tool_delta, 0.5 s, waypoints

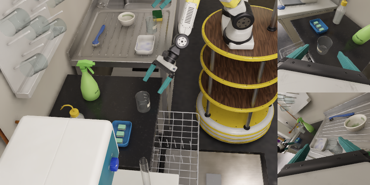R 23 1028 1739, -72 43 -54, -40 38 83, 110. L -33 1111 1124, -59 67 -44, -60 0 80, 110. Camera 2091, -7 72 69, 100 9 0

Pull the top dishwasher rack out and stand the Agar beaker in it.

R500500501500500500500 L503500611
